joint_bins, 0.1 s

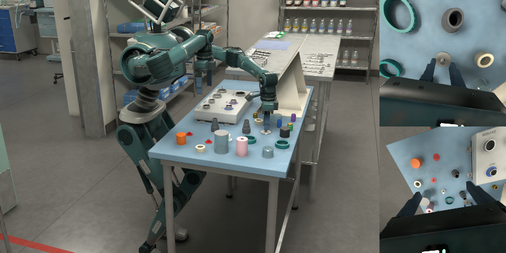R joints 107 48 -83 129 -69 98 -97, 316 -156 222, 0 0 -100, 0 100 0, 110. L joints 83 -7 -92 42 -94 84 -115, 561 -41 35, -1 0 -100, -26 97 0, 33. Torso joints 381. Base. Camera 888 -1694 728, -36 85 -38, 93 38 -3

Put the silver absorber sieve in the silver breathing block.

128 128 128 128 128 128 128 255 127 128 127 128 128 127 128 53 128 128 128 128
